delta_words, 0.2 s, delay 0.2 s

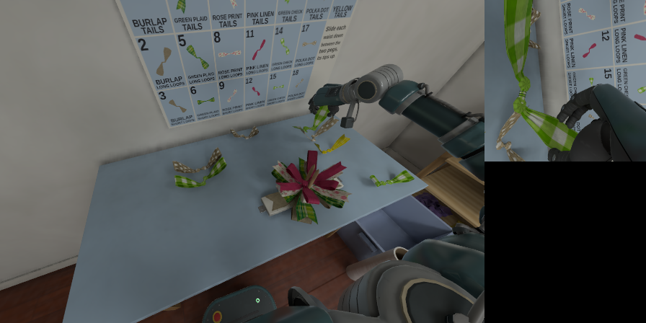R 298 345 548, 33 81 49, -82 -1 57, 34, tips 15 19 125, 24 69 125, 6 68 125, -10 43 56, -22 42 51. Base. Head -17 49. Camera 1408, 0 75 66, 100 0 0

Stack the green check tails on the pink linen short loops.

R left 31 up 22 near 111 ccw 24 close 15t502524494i499489497m499487495r500500500l501499501 B500500500
